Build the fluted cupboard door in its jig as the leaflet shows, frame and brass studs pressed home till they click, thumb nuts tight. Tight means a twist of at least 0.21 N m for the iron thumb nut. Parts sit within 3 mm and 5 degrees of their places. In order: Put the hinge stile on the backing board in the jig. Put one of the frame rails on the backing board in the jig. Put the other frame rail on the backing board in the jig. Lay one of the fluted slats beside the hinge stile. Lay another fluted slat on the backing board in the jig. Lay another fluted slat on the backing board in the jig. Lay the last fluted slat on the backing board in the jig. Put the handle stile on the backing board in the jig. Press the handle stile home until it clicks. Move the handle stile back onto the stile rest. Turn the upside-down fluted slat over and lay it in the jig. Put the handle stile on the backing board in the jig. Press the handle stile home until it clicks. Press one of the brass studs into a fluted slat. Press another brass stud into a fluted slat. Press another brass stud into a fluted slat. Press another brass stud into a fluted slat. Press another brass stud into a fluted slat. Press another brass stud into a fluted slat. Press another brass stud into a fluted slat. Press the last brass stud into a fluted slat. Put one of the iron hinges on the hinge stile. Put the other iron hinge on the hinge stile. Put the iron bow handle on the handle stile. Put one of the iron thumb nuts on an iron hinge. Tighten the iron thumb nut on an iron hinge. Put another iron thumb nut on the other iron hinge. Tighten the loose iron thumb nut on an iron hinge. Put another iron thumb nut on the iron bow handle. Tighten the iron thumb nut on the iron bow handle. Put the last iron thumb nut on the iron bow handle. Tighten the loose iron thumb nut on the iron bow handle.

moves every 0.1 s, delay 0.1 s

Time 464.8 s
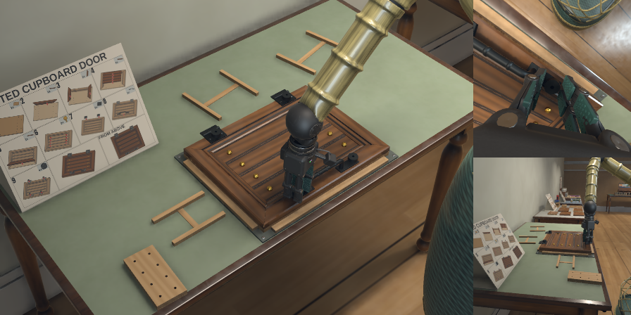C545 R541826552500600500447500415031e613680592

R500497500
R500486500
R500473499
R500461499e521481500
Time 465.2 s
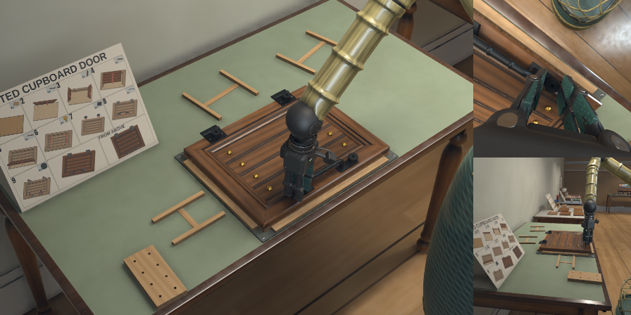C545 R541822552500600500447500415031e616677591

R500455500e526480502
R500456501e525481501
R499461500500500500540e522484500
R499470499500500500540e516489500
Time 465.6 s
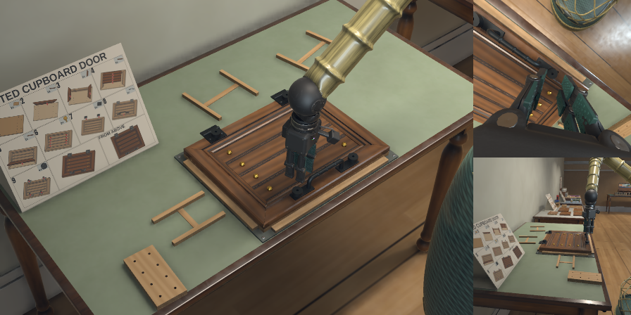C545 R541803552499600500447500415031e626669591

R500480500500500500540
R500491500500500499526
hold
hold
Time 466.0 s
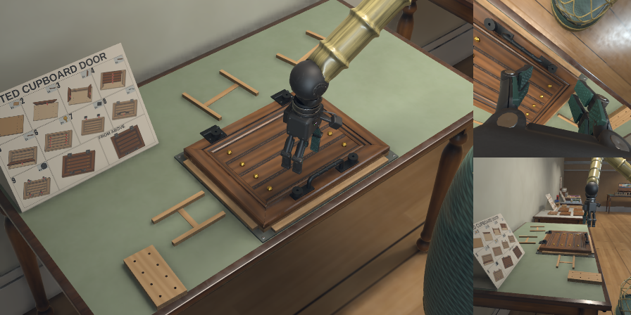C545 R541796552500600501447500415080e629667591

hold
hold
hold
hold
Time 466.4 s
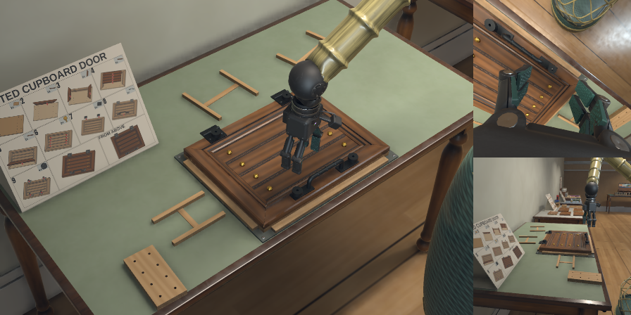C545 R541796552500600501447500415080e629667591

hold
hold
hold
hold
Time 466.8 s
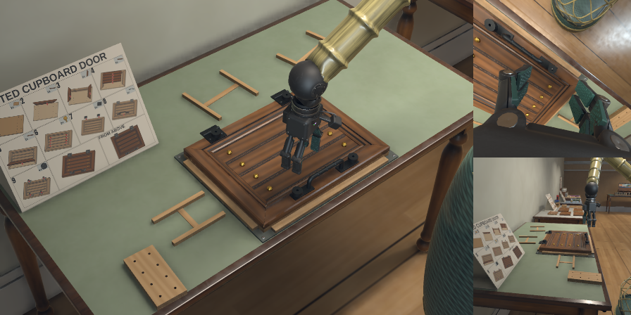C545 R541796552500600501447500415080e629667591

done
